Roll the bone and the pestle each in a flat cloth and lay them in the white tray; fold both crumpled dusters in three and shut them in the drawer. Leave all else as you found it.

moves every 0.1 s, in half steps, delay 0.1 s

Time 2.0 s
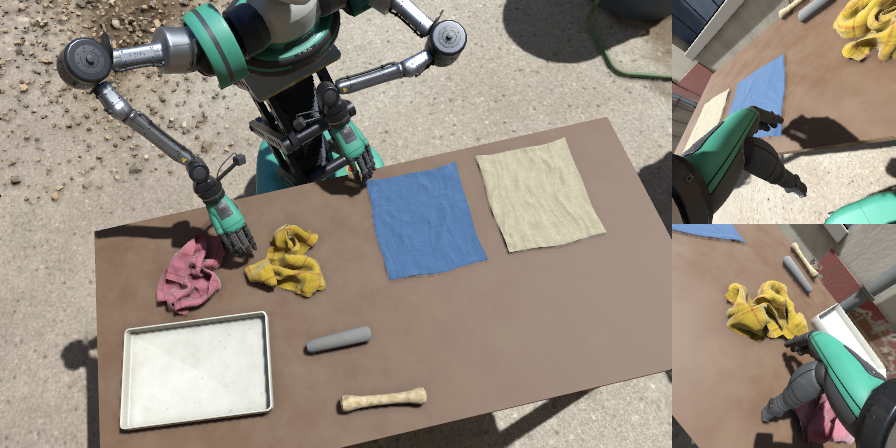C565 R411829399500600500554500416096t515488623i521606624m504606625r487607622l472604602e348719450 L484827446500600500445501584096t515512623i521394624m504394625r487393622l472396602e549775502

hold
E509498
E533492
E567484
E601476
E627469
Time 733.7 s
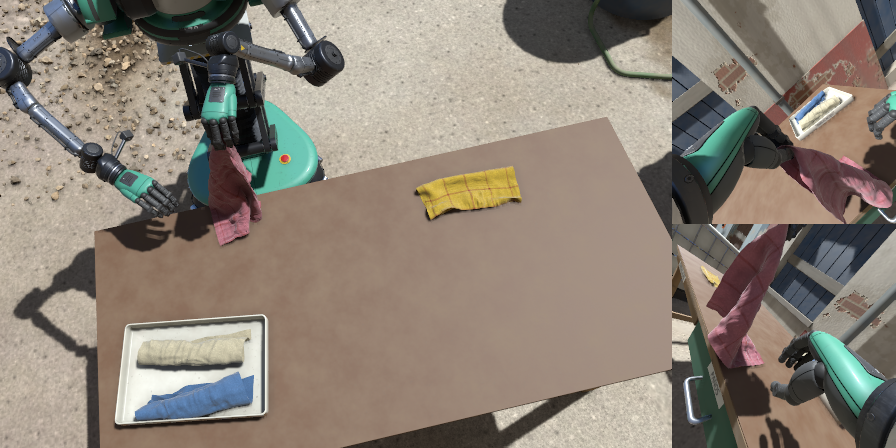C565 R364814413547584472572445457032t515524624i521571625m504570625r487571621l472573609e264765490 L411764427497591459507541591000t515462626i520448626m504449626r487454622l473451609e468788502

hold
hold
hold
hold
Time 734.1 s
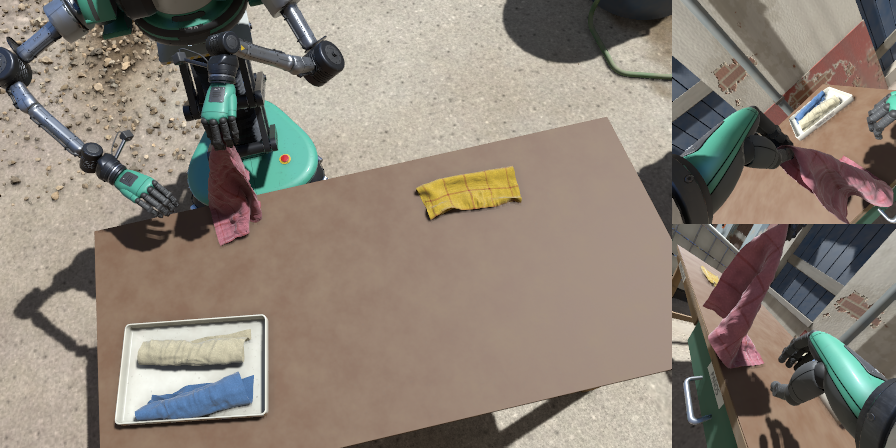C565 R364814413547584472572445457032t515524624i521571625m504570625r487571621l472573609e264765490 L411764427497591459507541591000t515462626i520448626m504449626r487454622l473451609e468788502

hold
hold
R501498506500502498500t500498500i500502500m500502500r500502500l500502500
R500498512503506495500t500496500i500504500m500504500r500504500l500504500
R499498522506514491500
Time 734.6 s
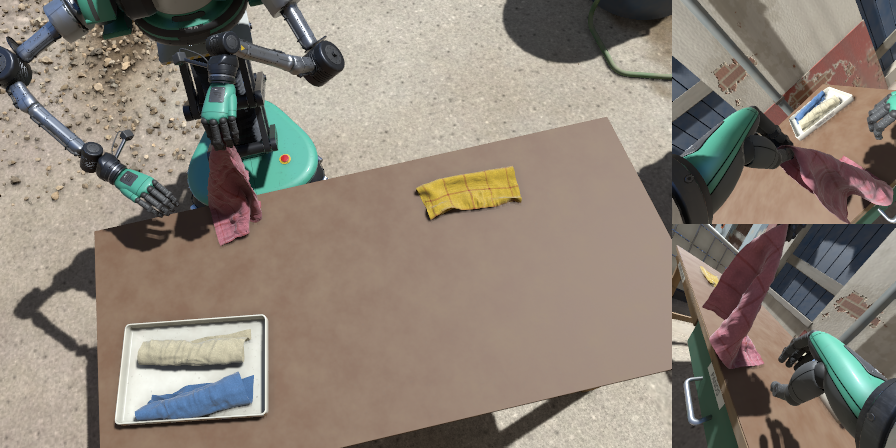C565 R364814414548583472571445457034t515523624i521572625m504572625r487572621l472574609e264765490 L411764427497591459507541591000t515462626i520448626m504449626r487454622l473451609e468788502

R501496533507518487500
R501494543508524483500
R502494549510526480500t500499500
R502494551512528480500
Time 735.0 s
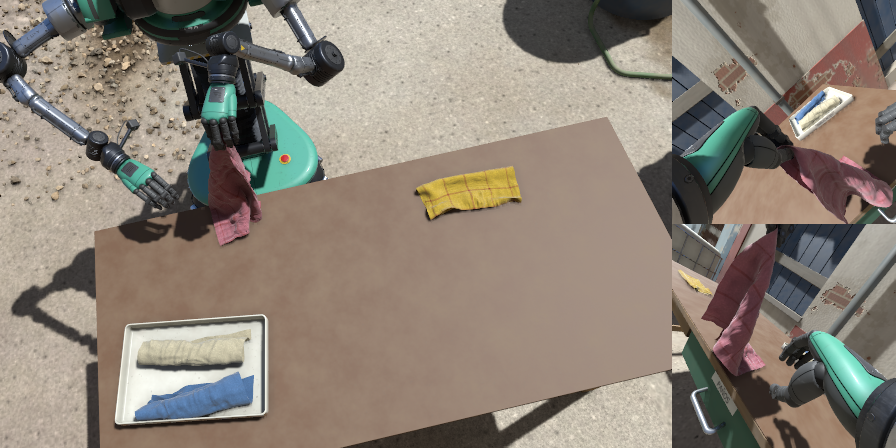C565 R364813421552580469558441444040t515520625i521575625m504574625r487574621l472576609e261762494 L411764427497591459507541591000t515462626i520448626m504449626r487454622l473451609e468788502

R504496552512528480500
R506496548512528480500
R513496546510528480500
R521498539513528478500
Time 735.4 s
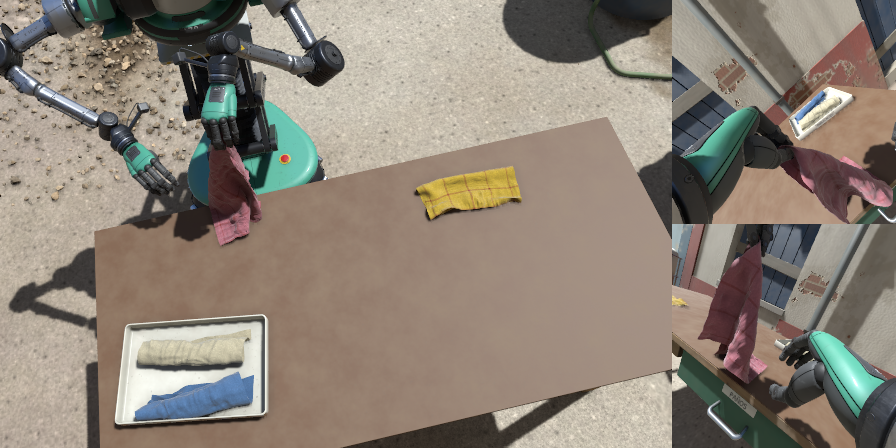C565 R365812430556575465537439430040t515519624i521575625m504574625r487575621l472576609e258761499 L411764427497591459507541591000t515462626i520448626m504449626r487454622l473451609e468788502

R532500535513528478500
R539502530512528480500
R541502529510528480500
R543502529510530480500
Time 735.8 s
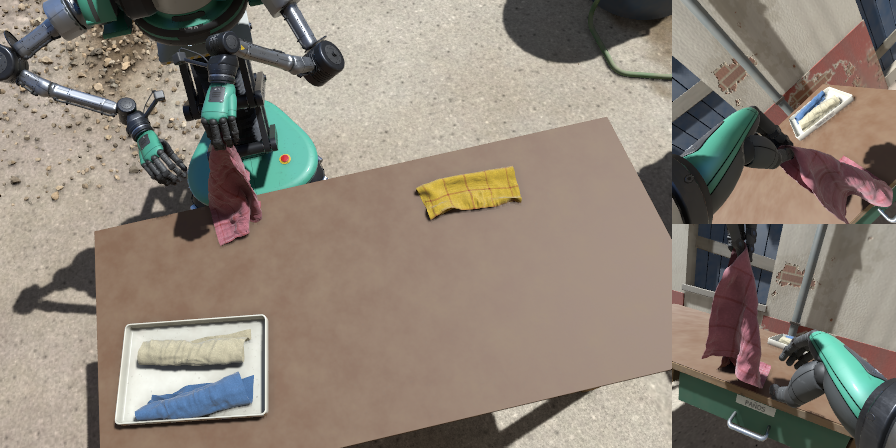C565 R372812437559570459513442420040t515519624i521575625m504574625r487575621l472576609e261765495 L411764427497591459507541591000t515462626i520448626m504449626r487454622l473451609e468788502

R543500527510530480500
R543502527512528480500
R543502527512528480500
R546502526510530480500
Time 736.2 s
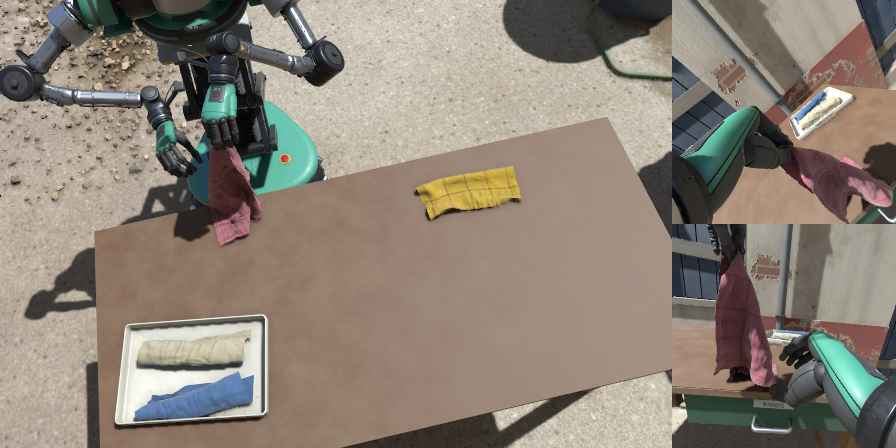C565 R380813443560565453489448415040t515519625i521575625m504574625r487575621l472576609e270775487 L411764427497591459507541591000t515462626i520448626m504449626r487454622l473451609e468788502

R546502524510530480500e581560462
R549506518510528480500e588558467
R554506513512528480500e594560479
R559506510512530480500e598576500
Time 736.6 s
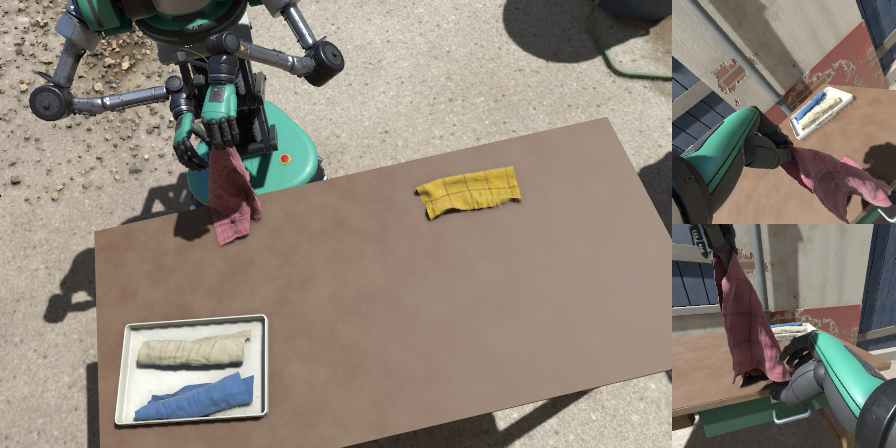C565 R390813447558560445465458417040t515519625i521575625m504574625r487575621l472576609e286787479 L411764427497591459507541591000t515462626i520448626m504449626r487454622l473451609e468788502

R562506509512530480500e599586523
R564508507510528480500e598588541
R562508505510528480500e598578551
R556508505510526482500e591564553
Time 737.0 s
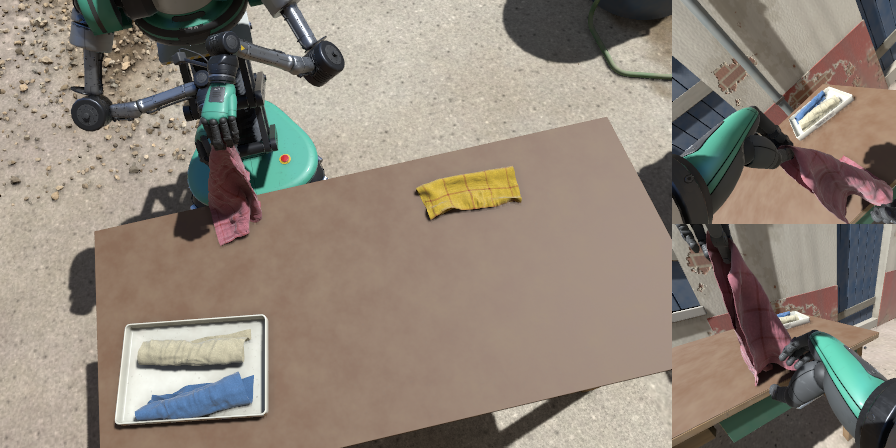C565 R403815448555556438443471423040t515519625i521575625m504574625r487575621l472576609e306803482 L411764427497591459507541591000t515462626i520448626m504449626r487454622l473451609e468788502

R546506505508522483500e580548549
R534504503504516489500e557532538
R520502502504510493500e537518528
R510500500e517508516
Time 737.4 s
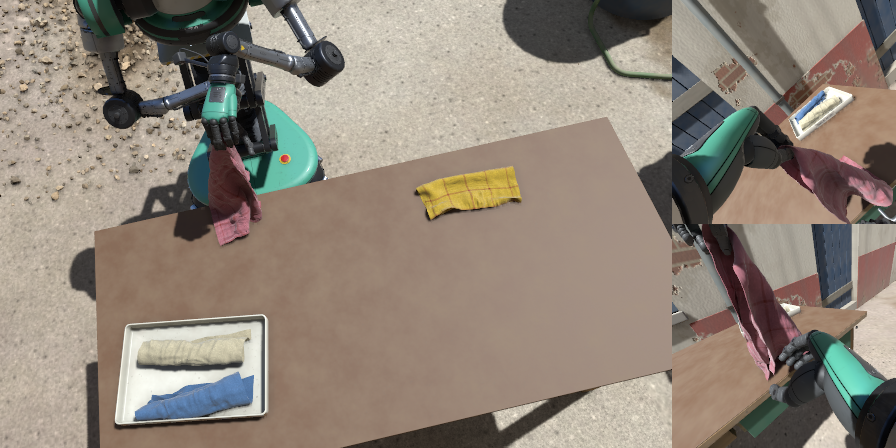C565 R411816448551555434430481431040t515519625i521575625m504574625r487575621l472576609e322814492 L411764427497591459507541591000t515462626i520448626m504449626r487454622l473451609e468788502

Re505502505
hold
hold
R501500494
R502502488e502506509
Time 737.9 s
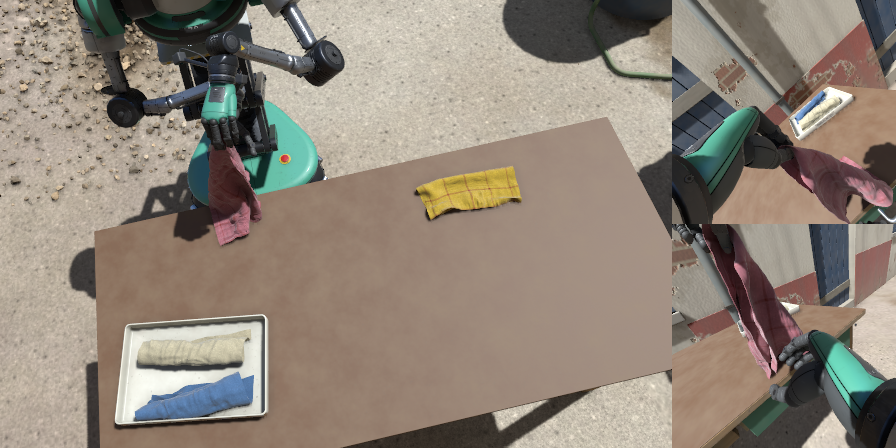C565 R412816448551555434429482431040t515519625i521575625m504574625r487575621l472576609e324815494 L411764427497591459507541591000t515462626i520448626m504449626r487454622l473451609e468788502

R504504480e503508513
R505506476e505508513
R506506471
R508508471
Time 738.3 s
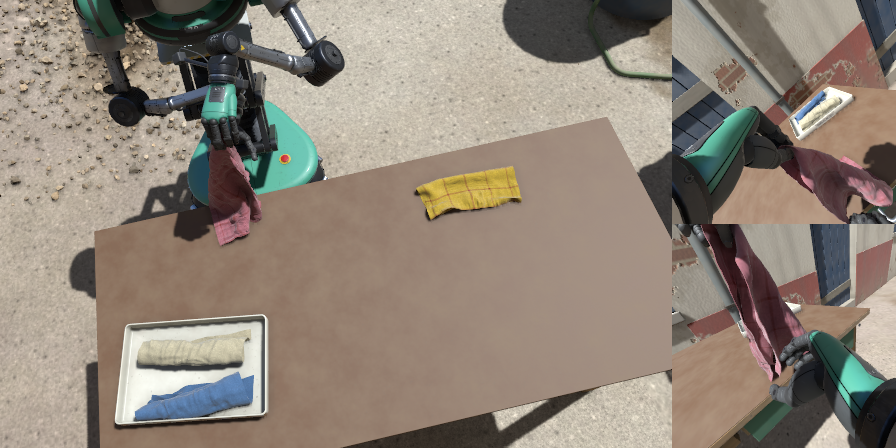C565 R413817444551554434430482431040t515519625i521575625m504574625r487575621l472576609e324816496 L411764427497591459507541591000t515462626i520448626m504449626r487454622l473451609e468788502

R508506473
R505506476
R503502486
R501500494
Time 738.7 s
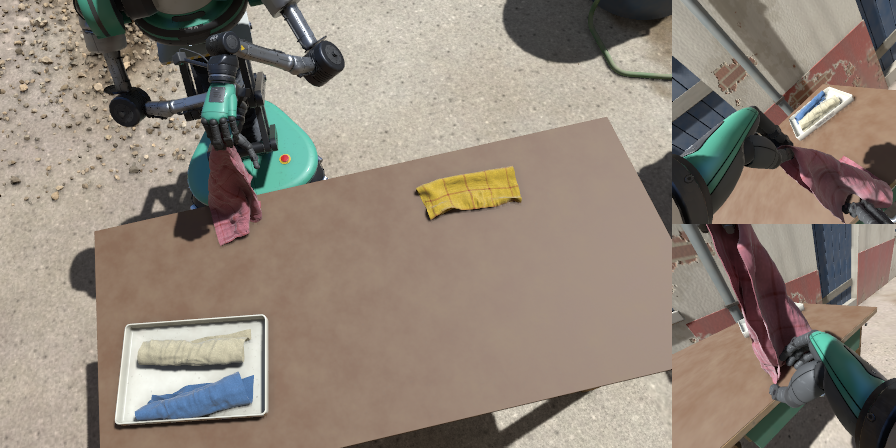C565 R414819439551555434430482431040t515519625i521575625m504574625r487575621l472576609e326815495 L411764427497591459507541591000t515462626i520448626m504449626r487454622l473451609e468788502

hold
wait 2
R501500494t500503500i500499500m500498500r500498500l500497500
R502502488t500506500i500496500m500495500r500495500l500495500
R502502488l500495500
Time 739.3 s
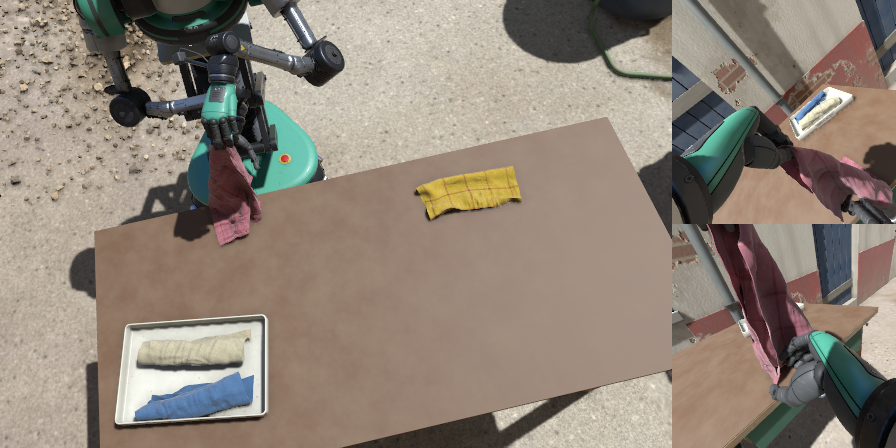C565 R415819438551554434430482431040t515520625i521574625m504574625r487574621l472576609e326815495 L411764427497591459507541591000t515462626i520448626m504449626r487454622l473451609e468788502

R502502490t500505500i500496500m500495500r500495500l500495500
Rt500504500i500496500m500495500r500495500l500495500
Rt500504500i500496500m500495500r500495500l500495500
Rt500504500i500496500m500495500r500495500l500495500
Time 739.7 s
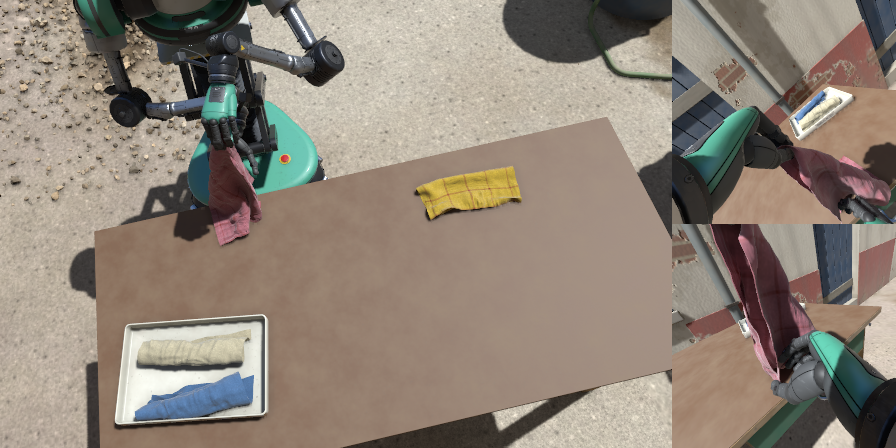C565 R415819436551554434430482431027t515526625i521569625m504568625r487568621l472569609e326815494 L411764427497591459507541591000t515462626i520448626m504449626r487454622l473451609e468788502

Rt500505500i500496500m500495500r500495500l500495500
Rt499504500i500496500m500495500r500495500l500495500
Rt499505500i500496500m500495500r500495500l500495500
Rt500505500i500496500m500495500r500495500l500495500
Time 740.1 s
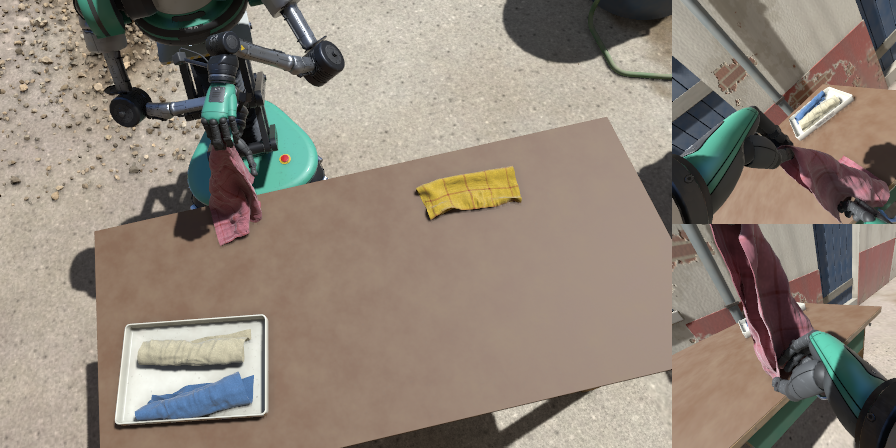C565 R415819436551554434430482431016t515532625i521564625m504561625r487561622l472563609e326815494 L411764427497591459507541591000t515462626i520448626m504449626r487454622l473451609e468788502

Rt500505500i500496500m500495500r500495500l500495500
Rt500505500i500496500m500495500r500495500l500495500
Rt500505500i500496500m500495500r500495500l500495500
Rt500505500i500496500m500495500r500495500l500495500
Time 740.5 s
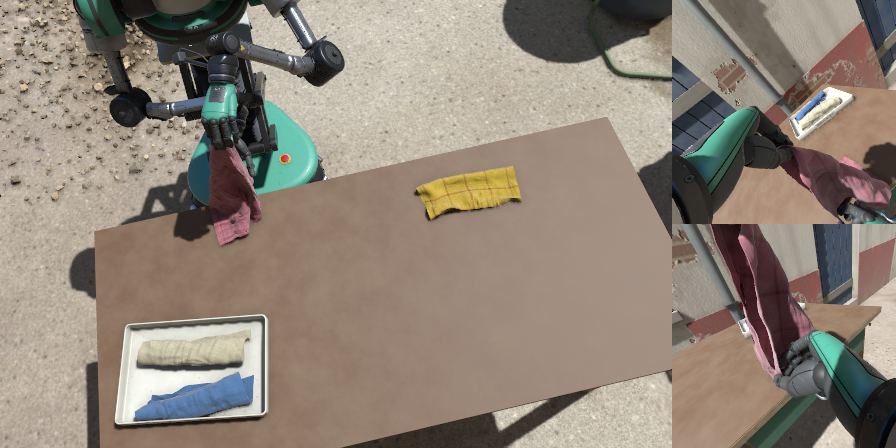C565 R415819436551554434430482431005t515537625i521559625m504555625r487555622l472556609e326815494 L411764427497591459507541591000t515462626i520448626m504449626r487454622l473451609e468788502

Rt500506500i500495500m500495500r500495500l500495500
Rt500506500i500495500m500494500r500495500l500496500
Rt500507499i500494500
Rt499503498i500493499
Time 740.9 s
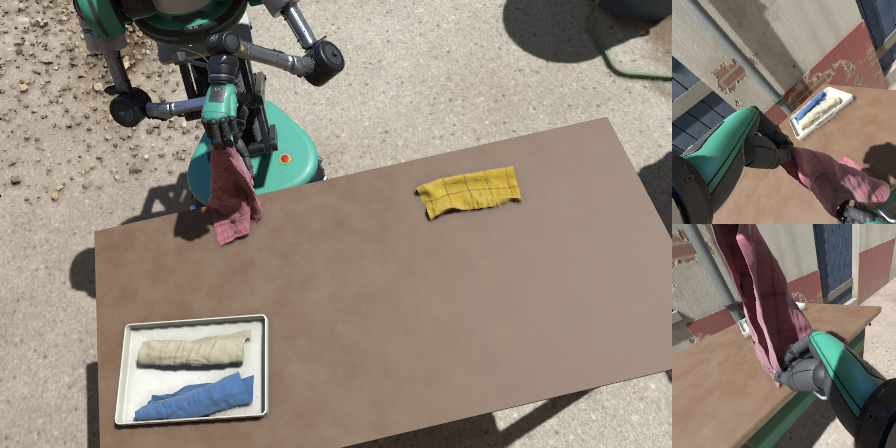C565 R415819436551554434430482431000t516540626i521556626m503551627r487549622l472550609e326815494 L411764427497591459507541591000t515462626i520448626m504449626r487454622l473451609e468788502

Rt499503498i500491498
Rt500512497i500494498m501496498
Rt500518495i499493497m501496497
Rt501523493i499492497m501495497
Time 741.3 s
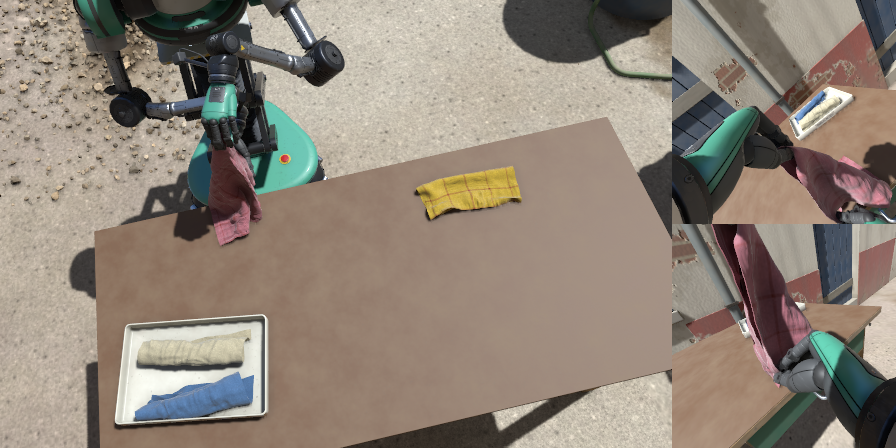C565 R415819436551554434430482431000t516538626i521551626m503548626r487547622l472549609e326815494 L411764427497591459507541591000t515462626i520448626m504449626r487454622l473451609e468788502

hold
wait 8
R498498500498498502500
R493496496497494504500 L500498500
R485494493492488509500 L500496498
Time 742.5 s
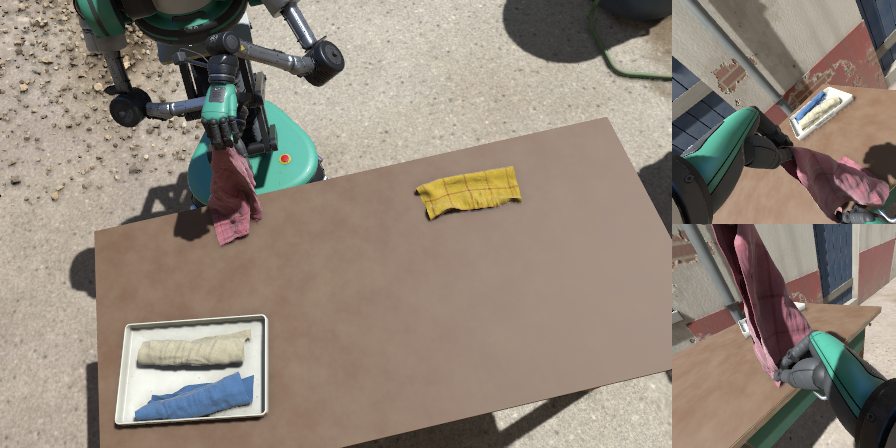C565 R415819436551554433430482431000t516541626i522552626m504546625r487547622l472549609e326815494 L411764427497591459507541591000t515462626i520448626m504449626r487454622l473451609e468788502

R476492489489484512500
R470490486487478516500e435480476 L500496498500500502500
R465488483484474519500 L500494498
R463486480482472519500 L500494498498498502500
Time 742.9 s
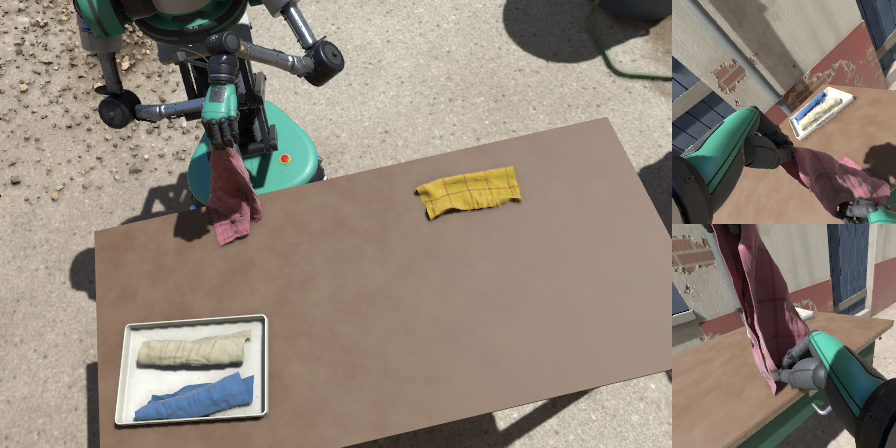C565 R411818434554554436439472426000t516541626i522552626m504546625r487547622l472549609e317813492 L411764426497591459507541591000t515462626i520448626m504449626r487454622l473451609e468787502

R463486482482472519500 L500494498498498502500
R465486481482472519500 L500494498
R465486481483472521500 L503494496500500502500
R463486480483472521500 L503494496
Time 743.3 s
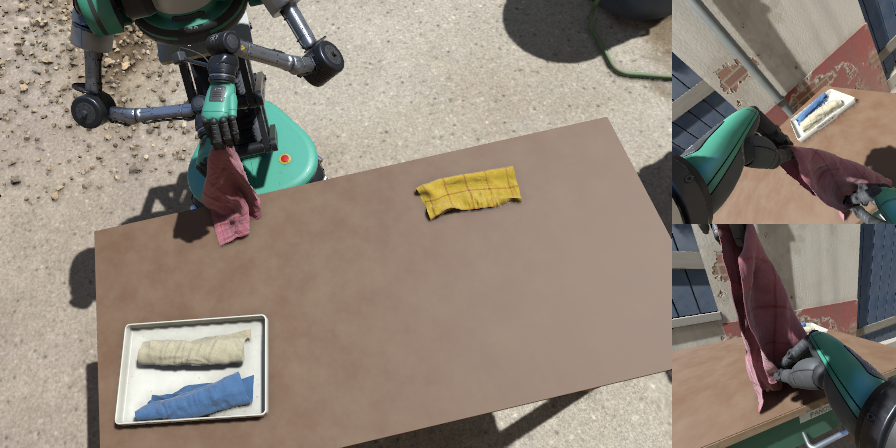C565 R404815430559554440459456420000t516541626i522552626m504546625r487547622l472549609e301806488 L411763426496591458506542591000t515462626i520448626m504449626r487454622l473451609e468787502

R463486482482472519500 L502494498498500502500
R463486482482472519500 L500494498
R465486483484472519500 L500496498500498502500
R465484481484472519500 L501496496500498502500
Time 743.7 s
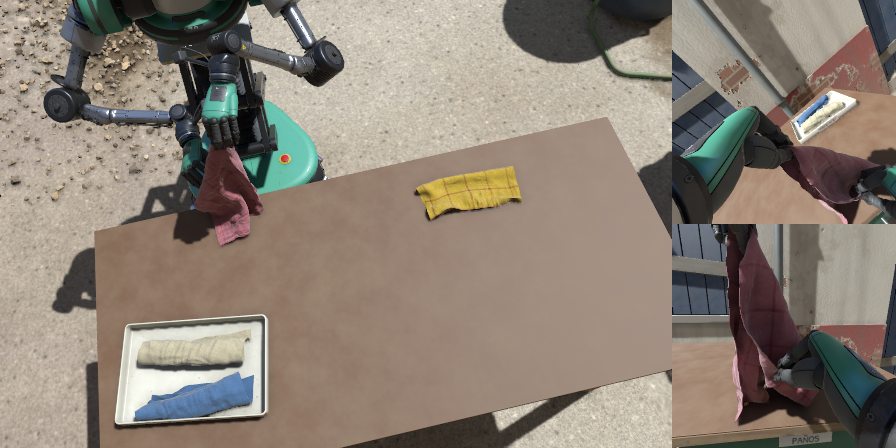C565 R397812427562556445482442421000t516541626i522552626m504547625r487547622l472549609e287797487 L412762425495590457505543590000t515462626i520448626m504449626r487454622l473451609e468787502

R465484481482472519500 L503496496
R466480477482472519500 L503496496498500502500
R466478477482474519500 L501498496
R466478475484474519500 L501500496
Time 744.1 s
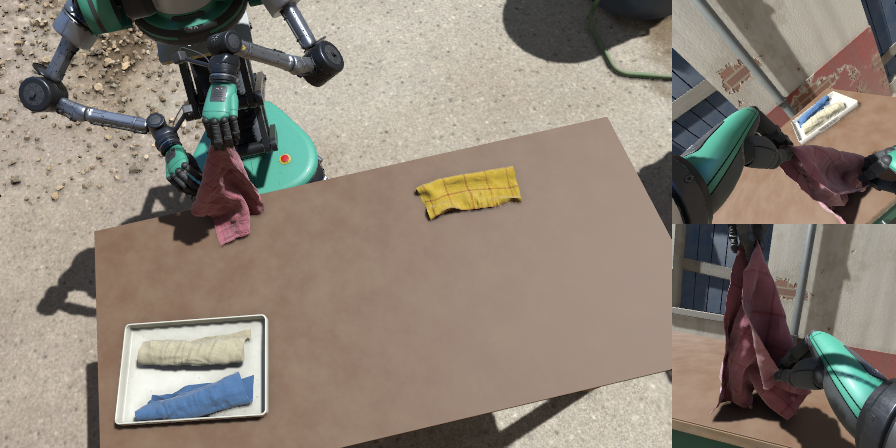C565 R390809423565558451506432427000t515541626i522552626m504547625r487547622l472549609e276787488 L412761424494590457504544590000t515462626i520448626m504449626r487454622l473451609e468787502

R466478475483472521500 L501502496500498502500
R467476473482472519500 L501502496
R466478475482472519500 L499500496498498502500
R468478475484472519500 L499500494498500502500
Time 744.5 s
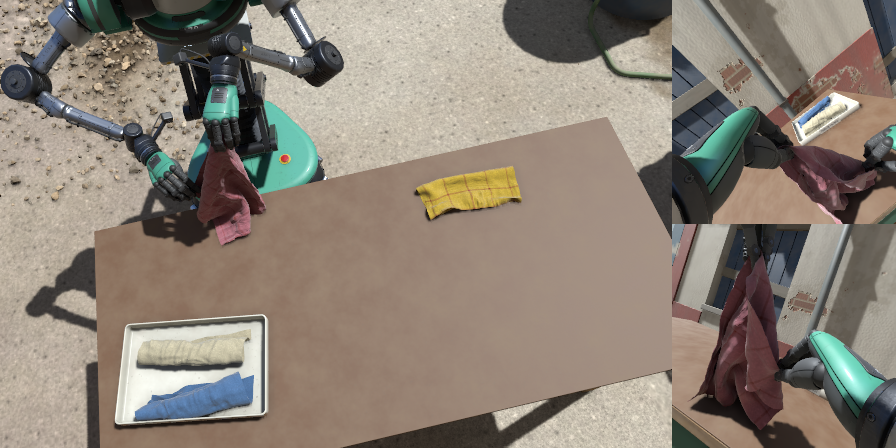C565 R383805417565562456529426439000t515541626i522552626m504547625r487547622l472549609e270778489 L412761423493590456503544590000t515462626i520448626m504449626r487454622l473451609e467788502

R468476475484472519500
R468476475485474521500 L503500496500500502500
R468476475487476522500 L503498496497498504500
R474462478493480523500e501494494 L503494495
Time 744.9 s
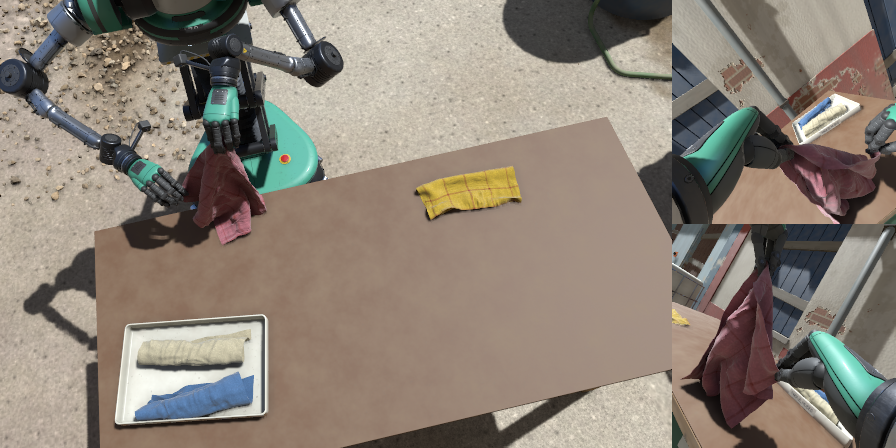C565 R376800413564566461549426455000t515541626i522552626m504547626r487547622l472549609e267778492 L412761422493589455502545589000t515462626i520448626m504449626r487454622l473451609e467788502

R477456481501486525500 L505490497497498504500
R479442481508494528500 L507484497
R482440486516500530500 L508482500497498504500
R486434491517506528500 L510480500497498504500
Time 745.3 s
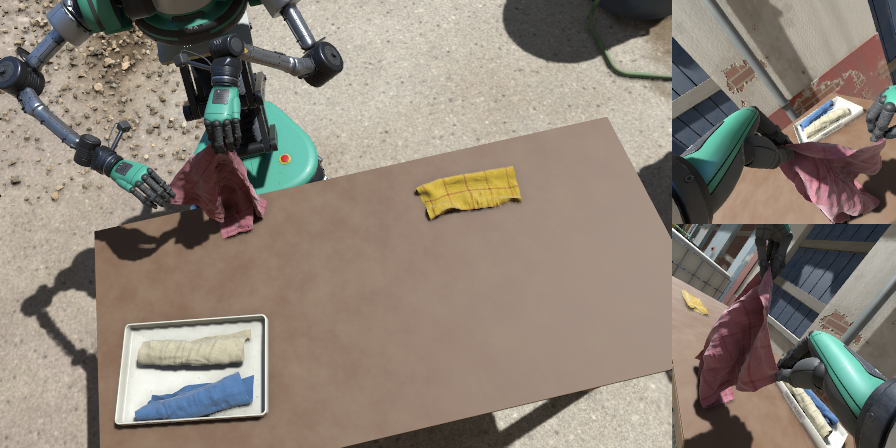C565 R371792409556576468566435462000t515542626i522552626m504547626r487547622l472549609e267772489 L413760421491588453500547588000t515462626i520448626m504449626r487454622l473451609e467788502

R487434493517510526500 L512480502497498504500
R489432502513518515500 L515480507497498504500
R491430513509524506500 L516478511497498504500
R495430524507530497500 L519480516497498504500
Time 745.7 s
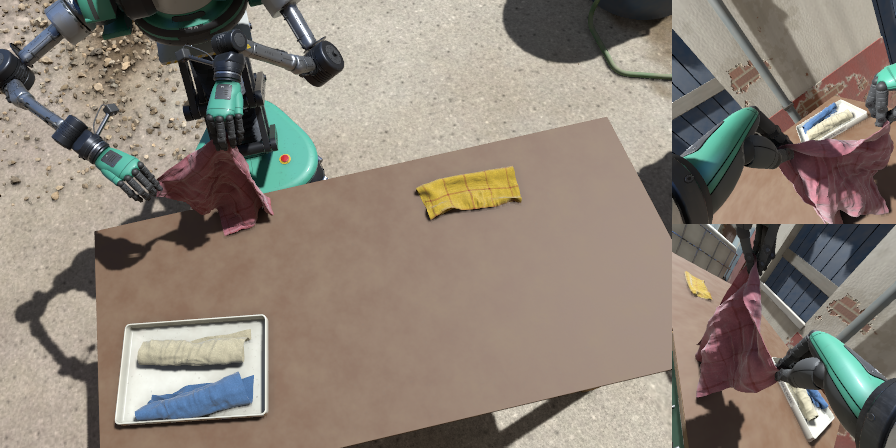C565 R368779407540588474572452450000t515542626i522553626m504547626r487547622l472549609e268762485 L415756422490587452498548588000t515462626i520448626m504449626r487454622l473451609e468787502

R498430528504534491500 L521480519497500504500
R502432531502536488500 L520482521497500505500
R501434533502536488500 L520482521497498505500
R503436533503536486500 L520484522
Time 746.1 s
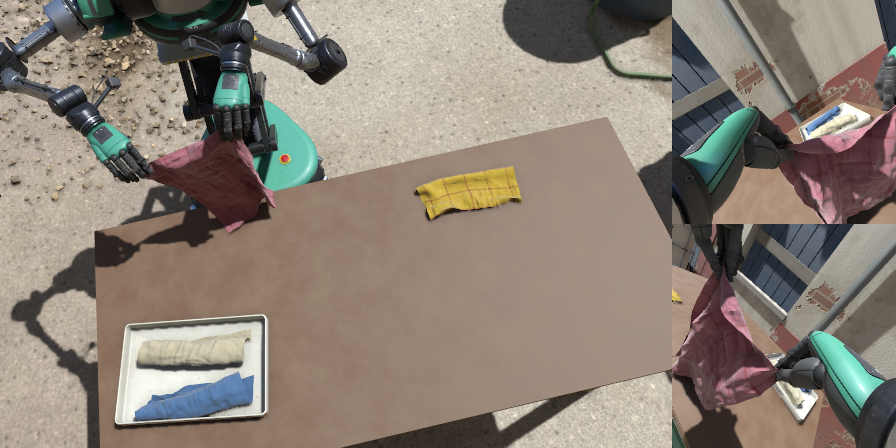C565 R367766412537587468557451434000t515542626i522553626m504547626r487547622l472549609e266758487 L419752425488586450496550586000t515462626i520448626m504449626r487454622l473451609e470787504

R507440536503536486500 L519486524497498504500
R507448534502532488500 L518488524497498504500
R508456530502528492500 L516490522497498504500
R506468520501520494500e509486486 L511492515
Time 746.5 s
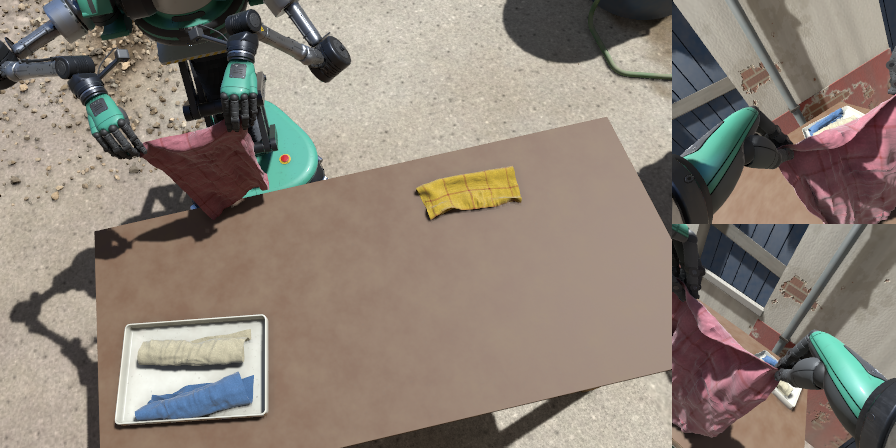C565 R368754419536584460535448422000t515542626i522553626m504547626r487547622l472549609e267756485 L423749430486584448493552585000t515462626i520448626m504449626r487454622l473451609e473788506

R503482513501512496500 L506494509500500502500
R501492506
hold
L500500500
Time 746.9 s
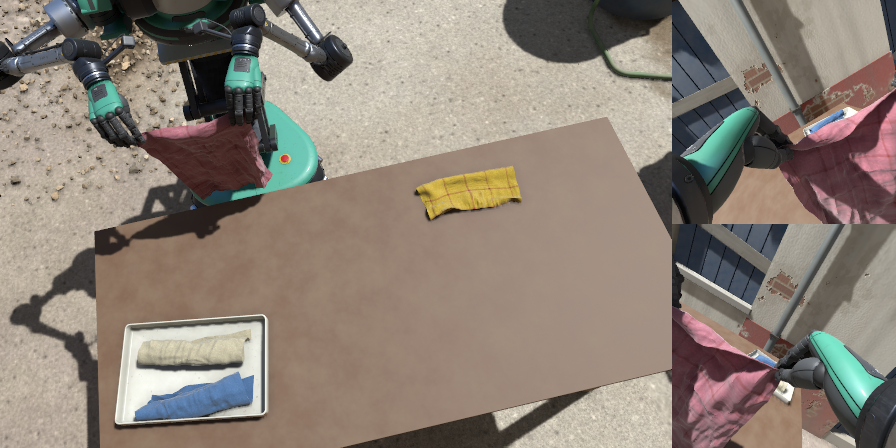C565 R369749422534583457526447419000t515542626i522553626m504547626r487547622l472549609e268753483 L424748432485584447492552585000t515462626i520448626m504449626r487454622l473451609e474788507

hold
hold
hold
hold
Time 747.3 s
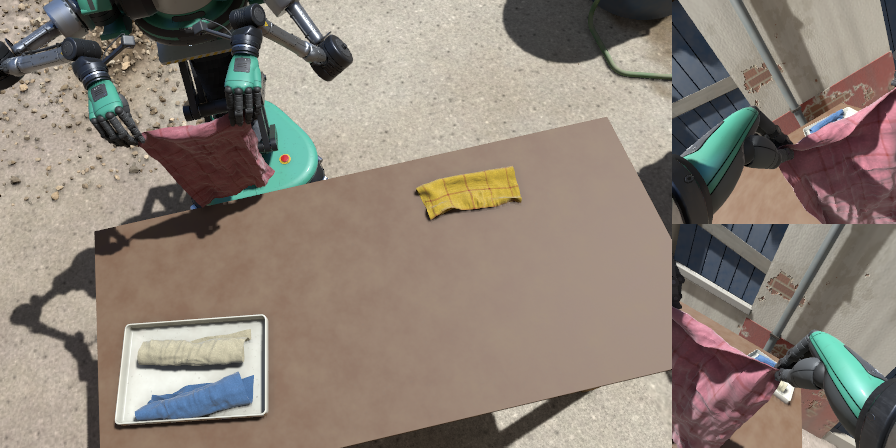C565 R369749422534583457526447419000t515542626i522553626m504547626r487547622l472549609e269753483 L424748432485584447492552585000t515462626i520448626m504449626r487454622l473451609e474788507

hold
hold
hold
hold
